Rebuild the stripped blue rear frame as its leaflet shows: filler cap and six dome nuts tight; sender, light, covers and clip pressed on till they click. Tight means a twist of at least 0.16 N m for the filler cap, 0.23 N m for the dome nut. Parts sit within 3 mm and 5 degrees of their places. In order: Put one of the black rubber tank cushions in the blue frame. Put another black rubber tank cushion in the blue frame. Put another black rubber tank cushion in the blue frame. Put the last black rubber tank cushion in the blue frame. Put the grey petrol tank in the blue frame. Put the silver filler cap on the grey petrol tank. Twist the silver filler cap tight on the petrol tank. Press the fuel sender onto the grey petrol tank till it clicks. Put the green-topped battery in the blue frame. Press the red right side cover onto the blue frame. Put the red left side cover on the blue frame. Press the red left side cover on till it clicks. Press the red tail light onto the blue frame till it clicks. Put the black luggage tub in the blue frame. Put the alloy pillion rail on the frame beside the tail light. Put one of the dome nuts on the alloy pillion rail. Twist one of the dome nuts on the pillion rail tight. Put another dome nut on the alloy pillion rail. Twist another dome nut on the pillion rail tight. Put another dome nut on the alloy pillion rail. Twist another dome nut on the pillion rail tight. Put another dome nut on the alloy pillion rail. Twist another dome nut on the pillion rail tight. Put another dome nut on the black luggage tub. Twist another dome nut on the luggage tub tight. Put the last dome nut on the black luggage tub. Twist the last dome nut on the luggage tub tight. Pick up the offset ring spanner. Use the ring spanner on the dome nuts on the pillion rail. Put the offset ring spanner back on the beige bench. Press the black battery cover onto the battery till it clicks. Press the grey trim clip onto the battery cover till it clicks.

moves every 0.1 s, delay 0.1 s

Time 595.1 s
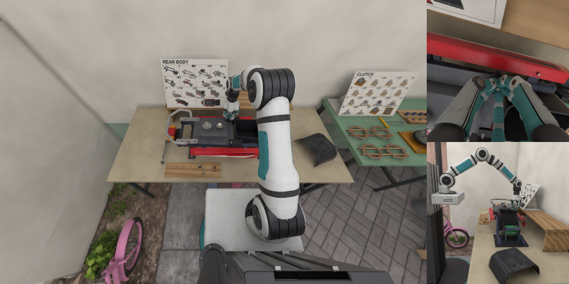C557 R528679417500600500575500434007t500489647i510495646m508508646r494511646l491493646e538561331 E500557

R501499499500500500500
Rt501511494i488509491m486493491r501482490l514508490
hold
Rt501510494i489509492m485493491l513508491
R501499499
Rt501509495r509486490l513508491
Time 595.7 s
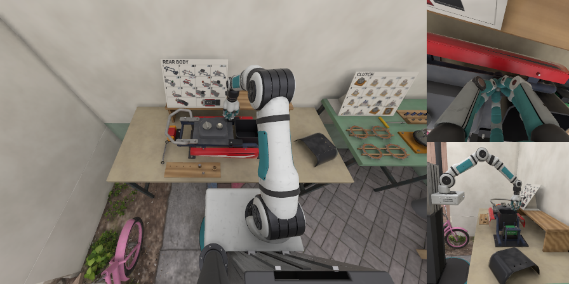C557 R528679418500600500575500434007t500490646i510497646m508509646r487503644l490495646e538562332 E500557

Ri488507492r512493493
Rt500507496m484491490r513495493l514508491
Rt500506497i490506494m487492492r509495495l513507493
R502498497t500502498i497503497m494497497r503498498l506502497
R503498496t500499500i501501500m499500500r499500500l501499500
R503497496t500498499i502501500m499500500r498500500
R502497497500499500500t500499499m499501499r497501500l501500499
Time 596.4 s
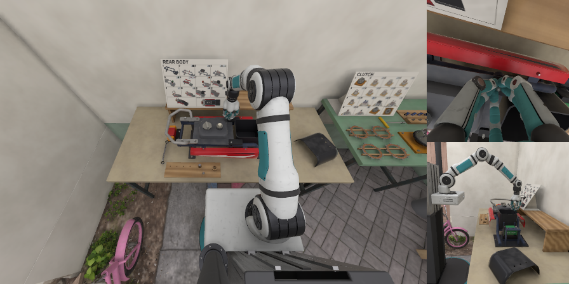C557 R528679417500600500575500434010t500488647i512496647m510509647r487504644l490493647e538561331 E500557

R502498498t500499499i501501499m500501499r497502500l501501499
Rt500498499i501501499m501502499r497502500l499501499
Rt500495500i503499499m502504500r498505501l496501499
R501500499500500500500t500494500i504499500r501507502l494502499
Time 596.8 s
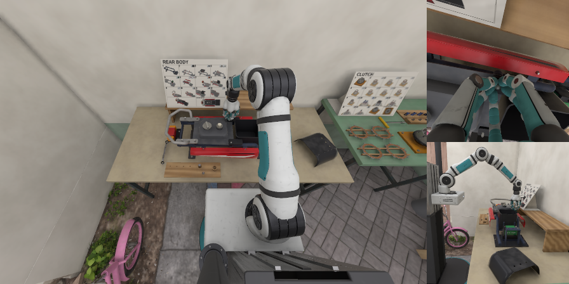C557 R528679417500600500576500435016t500485646i514496646m510511646r484506644l489492647e538561331 E500557

R501500499500501500500t500496500m500503500r503506501l494502499
Rt500499500m500501500r504504501l497501500
Rr503503501l499500501
hold
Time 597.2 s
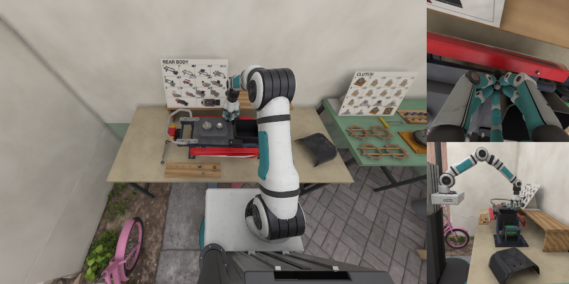C557 R528679417500600500575500434021t500480646i518495646m511514646r486513646l483495646e538561331 E500557

Ri501499500m500501500r501502500l499500500
R501497499l499500500
R501495499
R501492499
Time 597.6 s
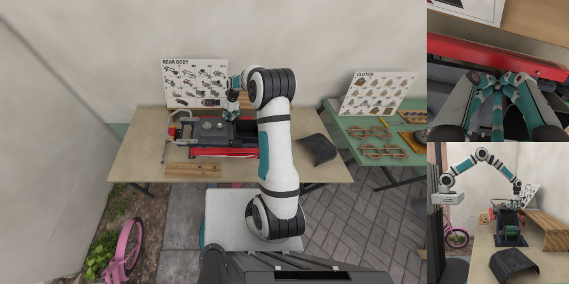C557 R528678417500600500575500434022t500481646i518494646m511515646r488515646l483494646e538561331 E500557

R501492499
R501494499r501500500
hold
Ri499500500
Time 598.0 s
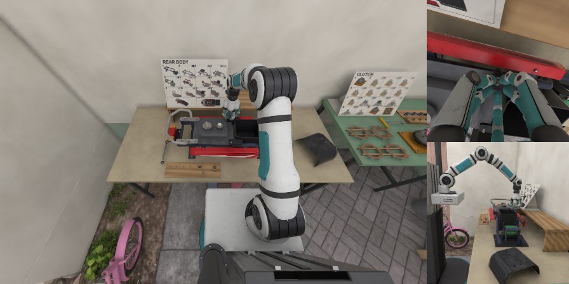C557 R528676417500600500575500434022t500481646i519494647m511515646r489515646l483494646e538560330 E500557

hold
R500498499
R499489495500497500500
R496476490500492500500
R492467481500484500500
R487465472500476500500
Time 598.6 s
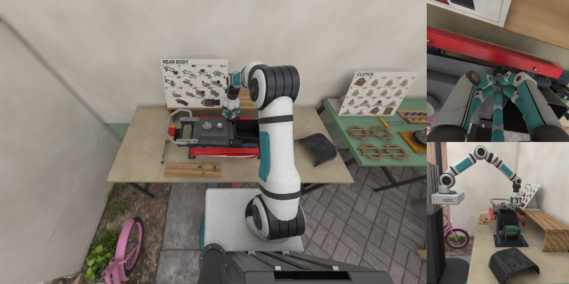C557 R527672415500600500578500438022t500481646i518494646m511515646r489515646l483494646e538557327 E500557

R482471464500468500500
R479479458499463500500
R478488456499461500500
R478494455499460500500
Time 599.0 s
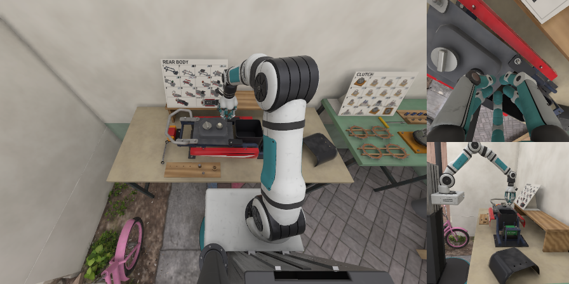C557 R520660401500600500597500478022t500481646i518494646m511515646r489515646l483494646e536545315 E500557

R478498455499459500500
R478499455499460500500
R478499455499460501500
R478499454499460501500
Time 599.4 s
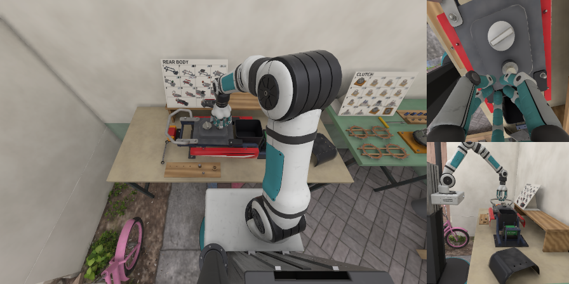C557 R510658383501600500593499536022t500481646i518494646m511515646r489515646l483494646e534538302 E500557

R477499455500460501500
R477499455500460500500
R478501456499461500500
R479504457499462500500
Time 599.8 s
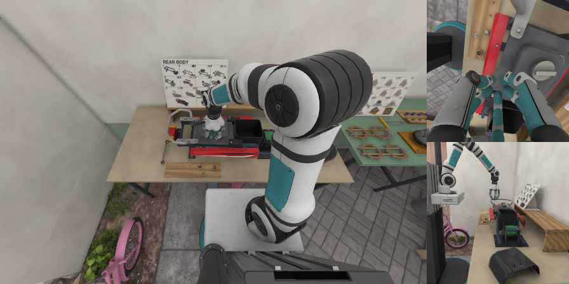C557 R498658362501600501550499586022t500481646i518494646m511515646r489515646l483494646e533533288 E500557

R482514462499466501500
R484526467499471501500
R487541473499476500500
R490552478500480500500
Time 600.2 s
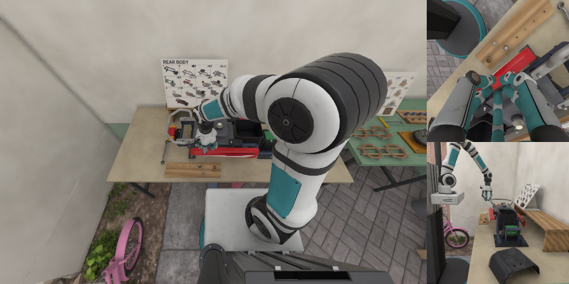C557 R491665348500600500509500600022t500481646i518494646m511515646r489515646l483494646e531532286 E500557

R492559481500483501500
R492560482500485501500
R493555484500487501500
R495549487500490501500
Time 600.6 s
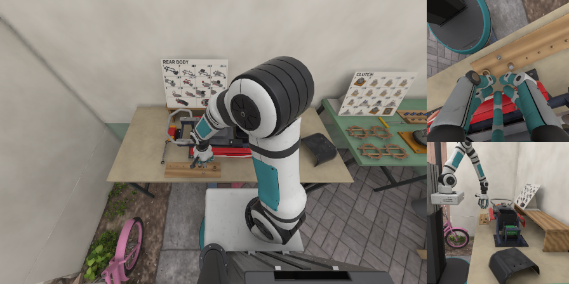C557 R486689339501600500482500598022t500481646i518494646m511515646r489515646l482494646e519539297 E500557

R497539491500493501500
R499529495500496501500
R500520498
R501513498
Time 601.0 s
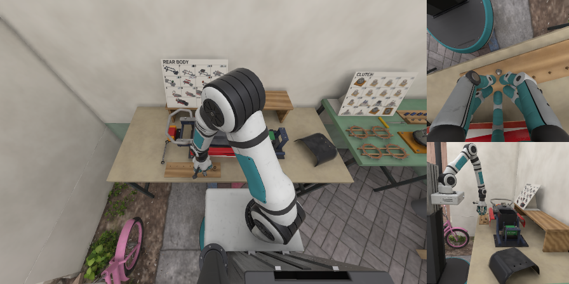C557 R485708335500600499471501596022t500481646i518494646m511515646r489515646l482494646e508551308 E500557

R501507499
hold
hold
hold
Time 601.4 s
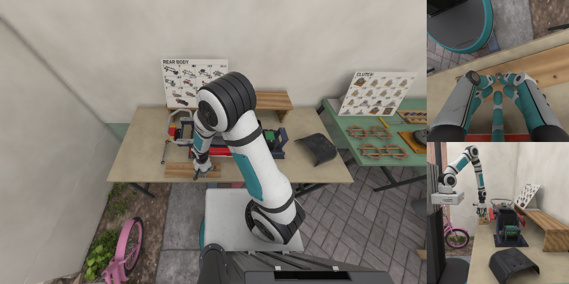C557 R484711335500600499471500596022t500481646i518494646m511515646r489515646l482494646e507552309 E500557

hold
R500506499
R500513500
R500517501501499500500
R500518501
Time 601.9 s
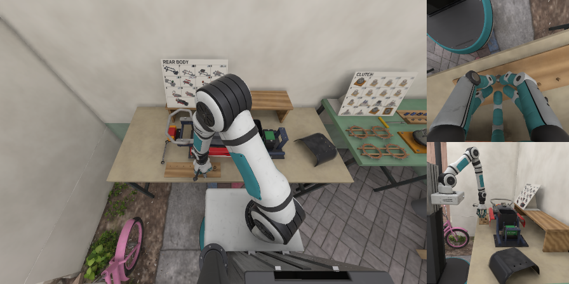C557 R484715336500600500471500596022t500481646i518494646m511515646r489515646l482494646e505554311 E500557

R501516499500500500500
R501511499
R501505499
hold
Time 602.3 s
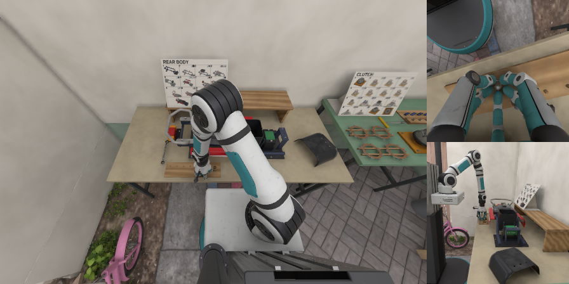C557 R484721336500600500470500595022t500481646i518494646m511515646r489515646l482494646e502560315 E500557

hold
Ri499501500r500499500l501500500
Rt500504500i496502500m498497500r502497500l504501500
Ri495502500
Ri495501500m498497500r503497500l505502500
Rt500504500i495501500m498497500r503496500l505502500
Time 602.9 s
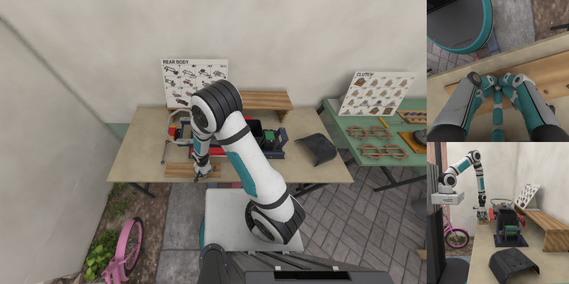C557 R484721336500600500470500595017t500484646i515495647m510513646r490513646l485495647e502560315 E500557

Rt500504501i495501500m498497501l505502500
Ri499500499m498496500r503496500l501500499
Rt500501500i497501499m499499500r501499500l503501499
Rt500504497i492503495m496495496r504494496l509503495
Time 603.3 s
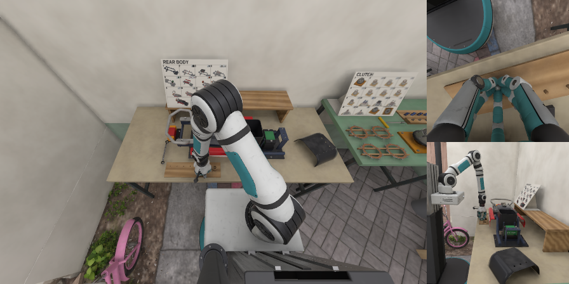C557 R484721336500600500470500595011t500487647i513496647m508511648r492511648l487496647e502560315 E500557

Rt500508494i486505492m493490492r507489492l514505492
Rt500511493i482506489m490487490r510486489l517505489
Rm491488491r509488491l516505490
Rt500509495
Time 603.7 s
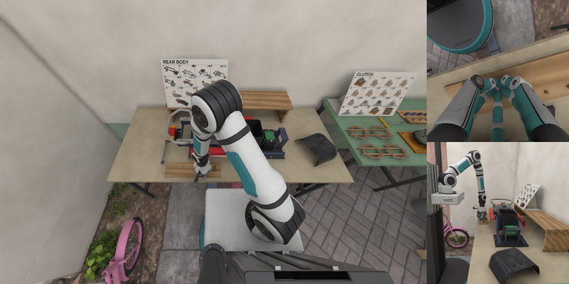C557 R484721336500600500470500595008t500488645i511496647m507510646r493509646l489496647e502560315 E500557

Ri484506490
Rm492487491
R501497500
R503485501500497500500
R505471503500494500500
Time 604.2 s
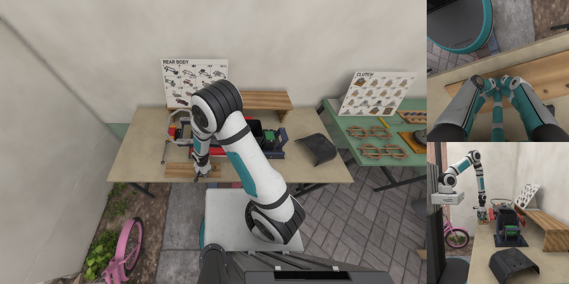C557 R484720336500600500470500595008t500488646i511496647m507510646r493509646l489496647e502560315 E500557

R509457506500489500500
R513449509500484500500
R517444511500478500500
R519443513500475500500
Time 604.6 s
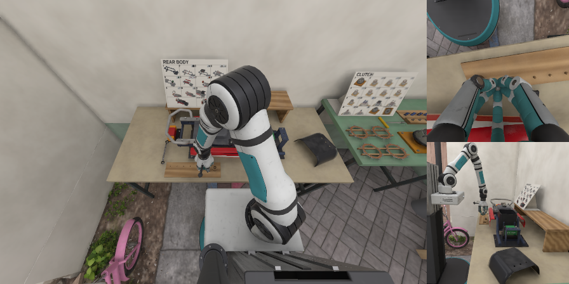C557 R489698340500600500448500585008t500489646i511496647m507510646r493509646l489496647e516544304 E500557

R520443514500474500500r510489491l515506491
R520444514500473499500
R520446515500472499500
R521451516500472499500
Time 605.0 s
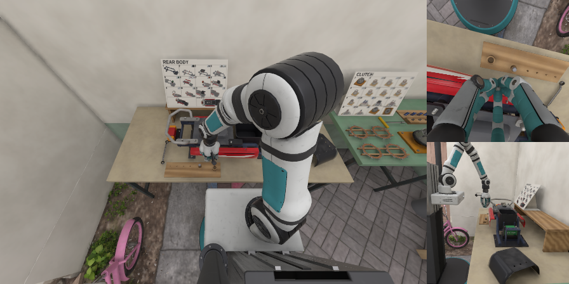C557 R497675346500600500419500559008t500489646i511496647m507510646r493510646l489497647e531534290 E500557

R523462517500470499500
R525474519500467499500
R526486520500465500500
R528494521500463500500
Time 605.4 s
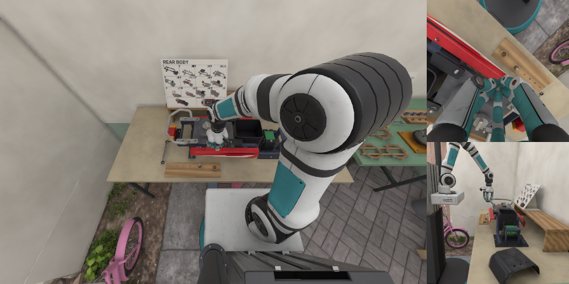C557 R506663353500600500402500521008t500489645i511496647m507510646r493510646l489497647e536531285 E500557

R529498521500462499500
R528499521500462499500
R528500520500463500500
R527500519500464500500
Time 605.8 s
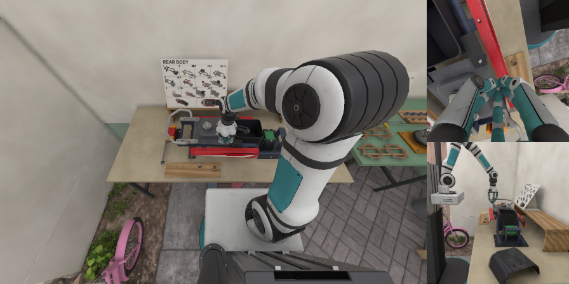C557 R518663362500600500406500467008t500489645i511496647m507510646r493510646l489497647e539532288 E500557

R523502516501469500500i484508490r510489491
R518505512501476500500
R511508507501485499500
R506511503500493499500
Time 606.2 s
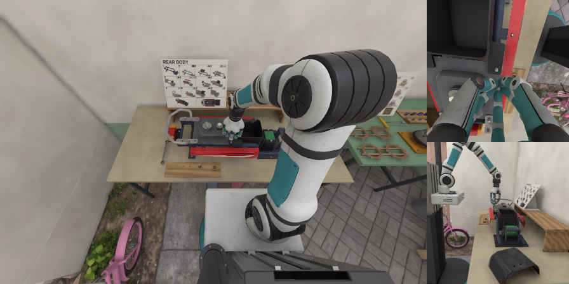C557 R527664368500600500427499432008t500489645i511496647m507510646r493510646l489497647e540533293 E500557

R503510500500497500500
R502508499
R501504499501500500500
hold
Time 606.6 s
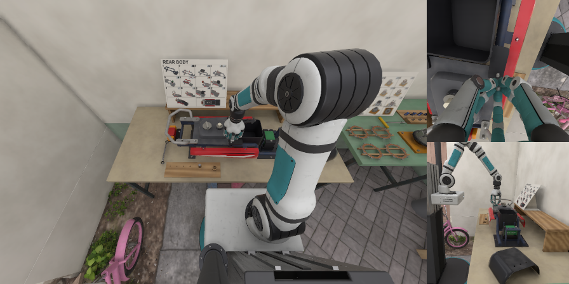C557 R528669369500600499430500429008t500489645i512497647m507510646r493510646l489497647e540535297 E500557

hold
R501499499
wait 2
R501508499
R502517499
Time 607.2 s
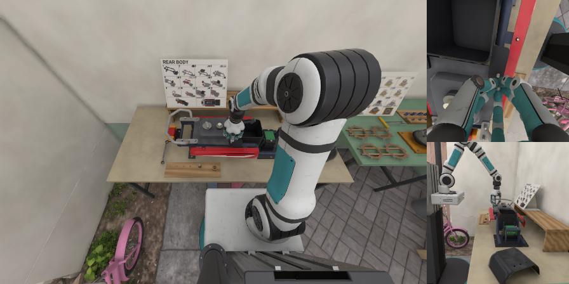C557 R527669369500600500430500429008t500489645i512497647m507510646r493510646l489497647e540535297 E500557

R502517499
R501510499
R501504498
Rt500508496i483506489m491486490r511489491l515505491
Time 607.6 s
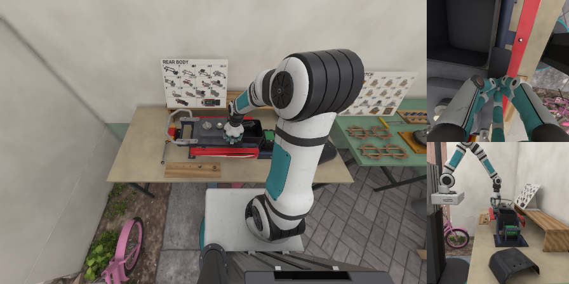C557 R528676369500600500430500429008t500489645i512497647m507510646r493510646l489497647e539537301 E500557

hold
hold
R501501500
R501503500
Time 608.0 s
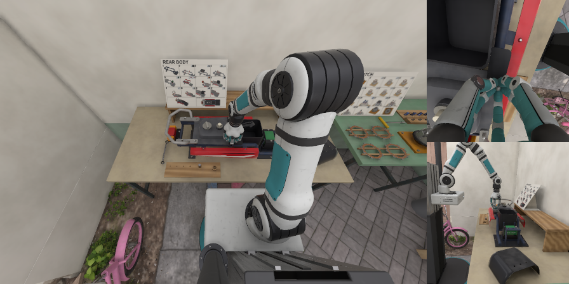C557 R528676369500600500430500429008t500488646i511496647m508510646r494510646l489497647e539537302 E500557

R501504500
R501504499
R501503499
hold
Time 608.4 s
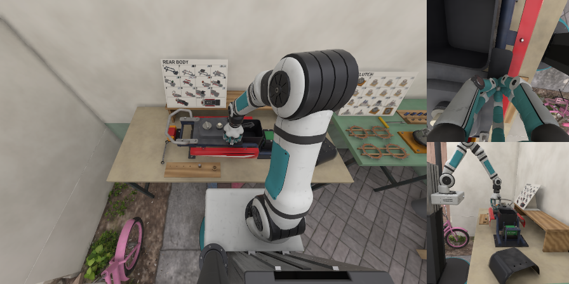C557 R528678369500600500430500429008t500489646i511496647m508510646r494510646l490497647e539538303 E500557

Ri483508489r509488491l514504491
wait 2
R501499500500501500500t500504497i490505494m495492495r505493495l508502495
Rt500501500i499500500m499499500r501499500l501500500
R501500500500501500500t500499500i500499500m500501500r500501500l499500500
R501500499i500499500
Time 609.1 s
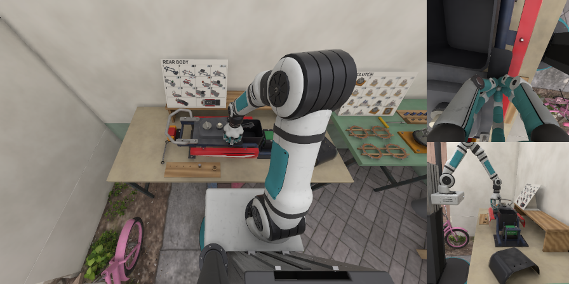C557 R528678369500600500429500429010t500488646i513496648m509511647r493511647l489497647e539538304 E500557

R501500499t500499499i500500499m500500499r499500499l499500499
Ri501500499m500500499r499501499
R501499499t500496500i503499499m502502499r498503499l496498500
R501498499500499500500t500497500i504499499m502503499r498503500l497499500
Ri503499500
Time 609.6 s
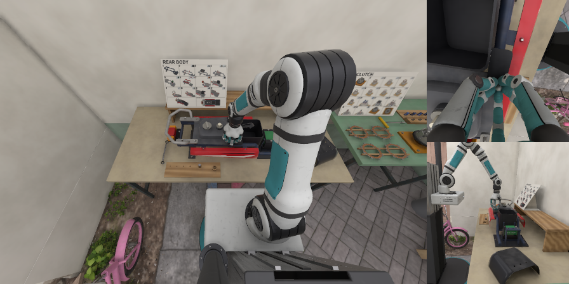C557 R528678369500600500429500430014t500486646i514495647m509513646r492513646l487496646e539538304 E500557

R501498498m501501500l498499500
R501498498500499501500t500499501i501500500m500500501r499500500
hold
Ri500501500
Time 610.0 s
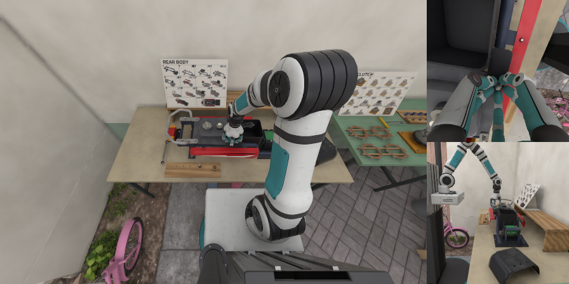C557 R528677369500600500430500429019t500484646i517494647m511515646r491515646l484495646e539538303 E500557

hold
Rt500502500i498501500m499499500r500499501l501500500
Rt500505500i495502500m497496500r502497501l504501500
Rt500505500i495502500r502496500
Rt500505500i494502500m497496500r503495500l505502500
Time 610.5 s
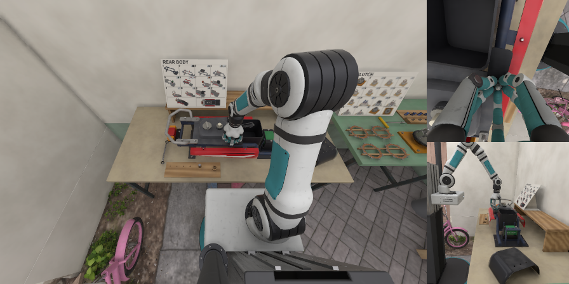C557 R528677369500600500430500429014t500486647i514495647m509513647r491513647l485495647e539538303 E500557

Rt500502500i498500500m497495500r503495500l505502500
Rt500500499i499500499m500499500r504495500l505502500
Rt500503498i495502497m497496497r503497497l503501498
Rt500508496i488504494m494492494r506493494l508503494
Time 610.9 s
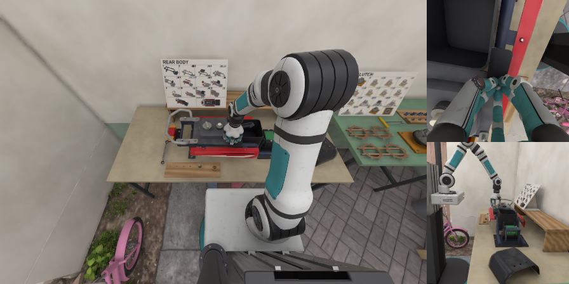C557 R527677369500600500430500429010t500487647i513496648m508511648r492510648l488496648e539538303 E500557

R501500499t500511494i483505491m490488491r508489491l513504491
Rt500509496i486505493m493490493r507491493l510503494
R501499499501504500500m493489493r507491493
R501499499501523500500i487505492m494489493
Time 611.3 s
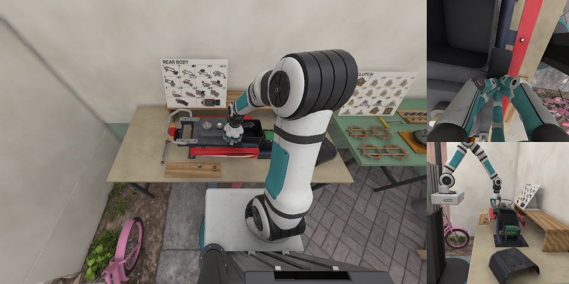C557 R527678369500600500430500429008t500489647i512496648m507511647r493509647l489497646e539538303 E500557

R500499499500543500500
R500499499500552500500t500509495m494488493r508490493l511503494
R501499499500554500500t500510494i484506490m492487491r509488492l513503492
R501499499500555500500t500512493i483507489m491486490r509487491l514504491
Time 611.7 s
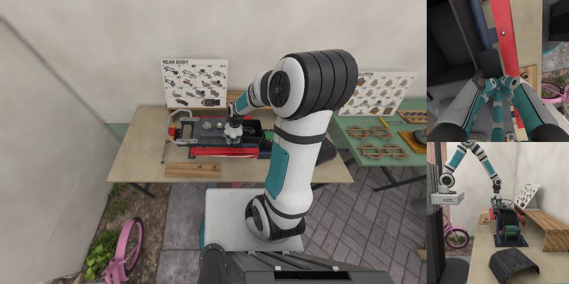C557 R527678369500600500404500473008t500489647i512496648m507510647r493509647l489497646e539538303 E500557

R500499499500555500500
R500499499500554500500r510488490
R500499499500554500500
R500499500501555500500
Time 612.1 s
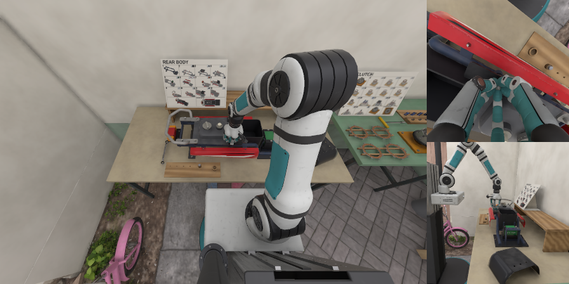C557 R527678369500600500414501550007t500489647i512496647m507510647r493509647l490497646e539538303 E500557

R500499500501555500500
R500499500500554500500
R500499500500554501500m493485490
R500499500501555500500
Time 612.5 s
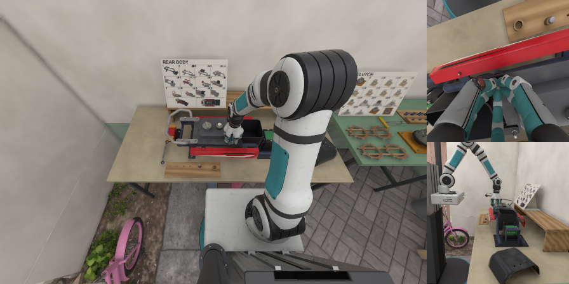C557 R528678369501600499476501597007t500489647i512496647m507510647r493509646l490497646e539538304 E500557

R500499500501555500500
R500499500501555500500
R500499500501555500500
R500499500500554500500
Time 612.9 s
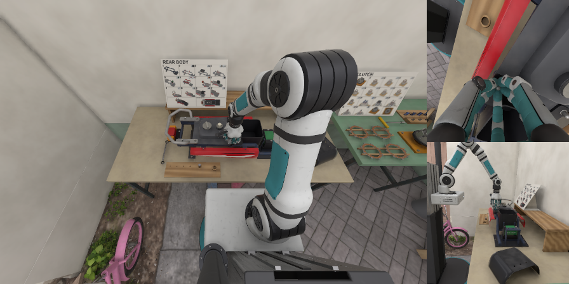C557 R527678369500600500554500584007t500489647i511496647m507510647r493509646l490497646e539538303 E500557

R501499500500554500500
R501499500501555500500
R501499500501555500500i484508490m493485491r510488491l514503492
R501499500500554500500
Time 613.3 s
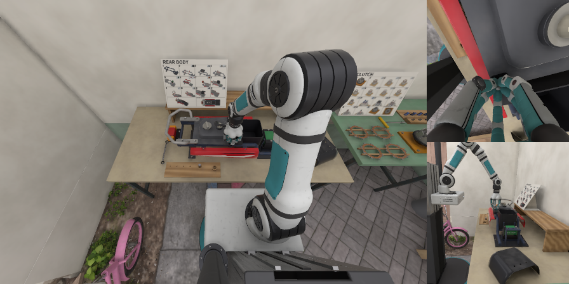C557 R528678369500600500598500520007t500489647i511496647m507510647r493509647l490497646e539538303 E500557

R501499500500554500500
R501499500501555500500
R501499500501555500500
R501499500500553500500
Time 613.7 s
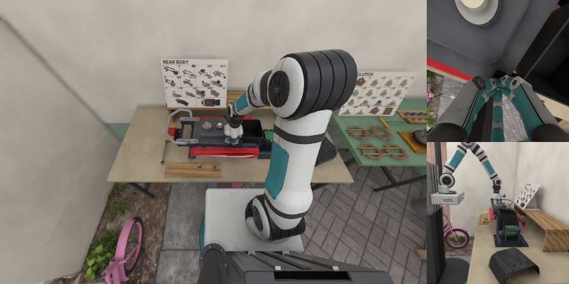C557 R527678369500600500582500443008t500489647i512496647m508510647r493509647l490497646e539538303 E500557

R501499500500536500500
R501499499500515500500
hold
hold
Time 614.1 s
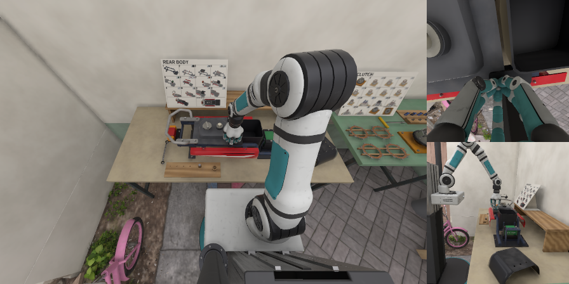C557 R527678369500600500542500409008t500489647i512497647m508511647r493509647l490497646e539538303 E500557

Rt500509495i485506491m493487492r509489492l512502493
Rt500504498i494503497m497494497r504495497l505501497
R501498499t500499500i501500500m501500500r500501500l499500500
R501497499500499500500
R501497499m501500500r500500499
R501497499500496500500t500500499i500500499m500500499r500500499l500500499
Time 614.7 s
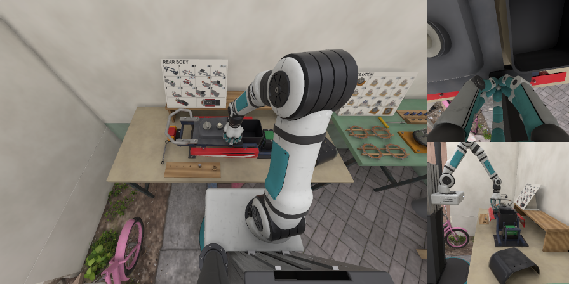C557 R527677369500600500543500410011t500487647i514496648m509512648r492511647l488496647e539538303 E500557

R501498499500478500500t500498499i502499499m501502499r499501499l498499499
R501499499500459500500t500494500i505498500m503504500r497504500l495498500
R501499499500449501500t500495500i504498500m502503500
R501499499500448501500
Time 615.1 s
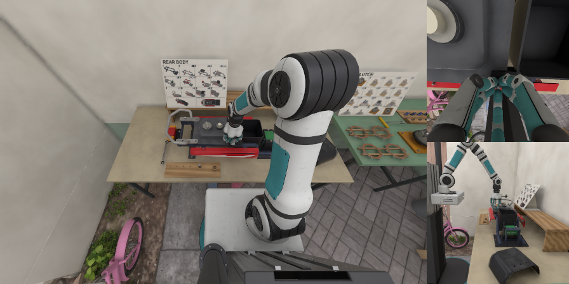C557 R527677369501600500568499427015t500485646i515495647m510513647r491512646l486496646e539538303 E500557

R502499499500448500500
R501499499500448500500
R501499499500448500500
R501499499500448500500
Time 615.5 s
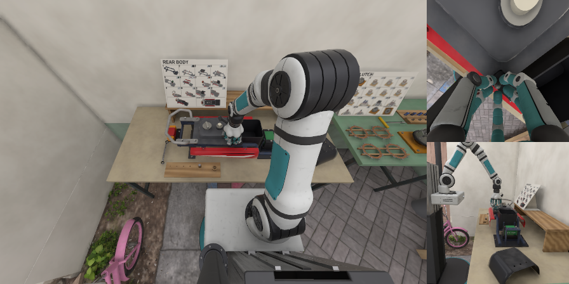C557 R527677369500600500600500495021t500482646i518494647m511515647r489515647l483495647e539538303 E500557

R501499499500448500500
R501499499500448501500
R501499499500448501500
R501499499500448500500
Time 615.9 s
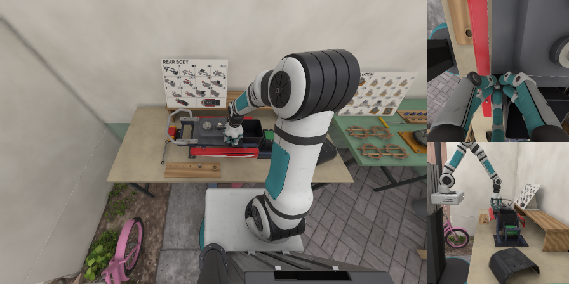C557 R527677369500600500575500566021t500482646i518494647m511515647r489515647l483495647e539538302 E500557

R501499499500447500500
R501500499500447500500
R501500499500448500500
R501499499500448500500
